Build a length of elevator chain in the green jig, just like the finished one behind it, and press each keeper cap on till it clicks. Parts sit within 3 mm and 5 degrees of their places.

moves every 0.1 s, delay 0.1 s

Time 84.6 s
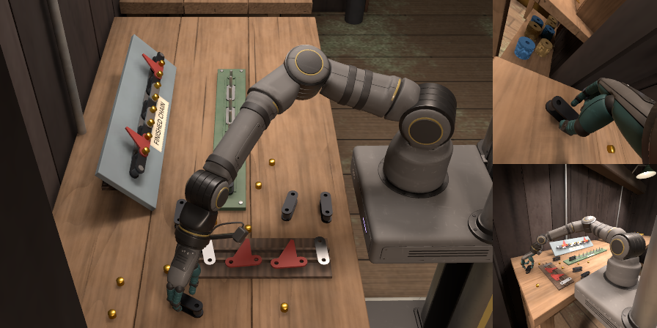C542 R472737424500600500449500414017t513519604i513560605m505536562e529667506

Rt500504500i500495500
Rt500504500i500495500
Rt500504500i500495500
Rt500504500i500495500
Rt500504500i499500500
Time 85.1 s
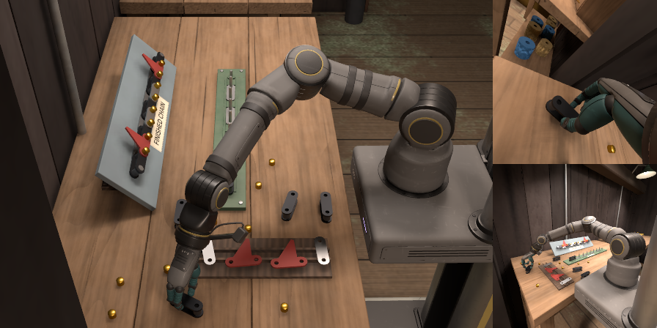C542 R472738424500600500449500414011t513523605i513556606m505536562e529667506

Rt500501500i500497499
Rt500506498i501492497m500500499
Rt501511497i502486496m500500497
Rt501513496
Ri502487496m500500497
Rt501513496m500500497
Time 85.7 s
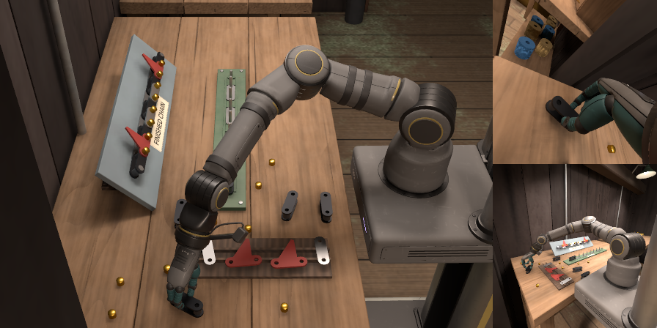C542 R472738424500600500449500414009t513523604i513554605m505536560e529667506

hold
Rm500500497
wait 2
R500494502m500500498
R501489505499502500500
R503483517499506500500
R506480532500511500500m500501499
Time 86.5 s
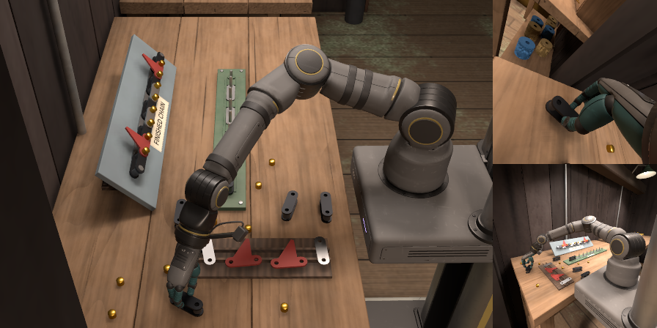C542 R472737424500600500448500414009t513523604i513554605m505537554e529666507

R508478548500515500500e524463530
R510477559500517500500e531461535
R512477565500517500500e536462536
R512477567500517500500e540463533
R512478567500517500500e543466530
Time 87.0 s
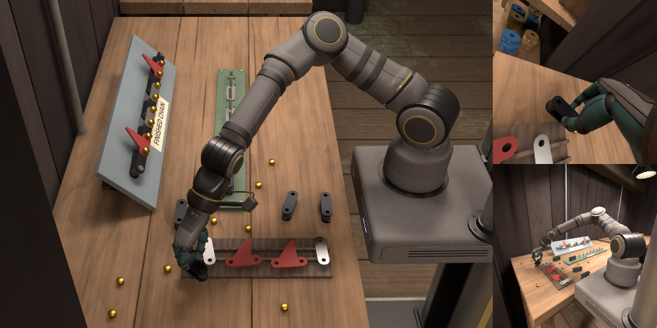C542 R476727444499600499431499427009t513523604i513554605m505538553e542649521

R512479567500517500500e544470526
R512482567501518499500e545474523
R512484567501518499500
R512488567500518499500
R512491567500517500500
